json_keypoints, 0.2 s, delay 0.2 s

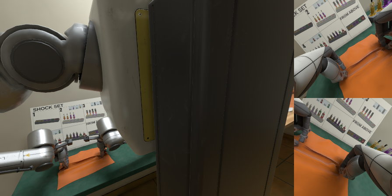R 444 153 14, -1 9 -100, 100 -4 -1, 0, tips 18 45 132, 18 60 133, 7 49 68, -11 47 60. L 450 323 21, -1 -9 -100, -100 5 0, 0, tips 17 -42 132, 18 -61 134, 7 -47 72, -11 -44 65. Base. Camera -235 195 482, 87 -43 -25, -46 -89 -6
{"right": {"points": [444.4, 142.0, 133.7, 433.7, 153.2, 14.3, 453.6, 152.4, 14.1], "thumb": [17.8, 45.1, 132.0], "index": [17.8, 60.1, 133.5], "middle": [7.0, 48.6, 67.5], "ring": [-10.7, 46.9, 60.2]}, "left": {"points": [451.0, 333.6, 140.3, 440.4, 323.7, 20.8, 460.4, 322.8, 20.7], "thumb": [17.3, -41.9, 132.4], "index": [18.4, -61.0, 134.0], "middle": [7.0, -47.2, 72.2], "ring": [-10.7, -44.4, 65.2]}, "base": [0.0, 0.0, 0.000]}

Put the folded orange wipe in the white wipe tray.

{"right": {"points": [444.6, 141.2, 131.8, 433.7, 152.0, 12.3, 453.6, 151.2, 12.1], "thumb": [19.9, 66.2, 122.9], "index": [21.7, 39.8, 123.7], "middle": [6.9, 47.9, 68.2], "ring": [-10.7, 47.0, 60.3]}, "left": {"points": [447.0, 332.3, 139.8, 428.8, 322.7, 20.3, 463.7, 321.1, 20.3], "thumb": [15.0, -28.6, 134.5], "index": [16.5, -72.6, 135.2], "middle": [7.0, -46.3, 77.1], "ring": [-10.7, -43.4, 71.2]}}
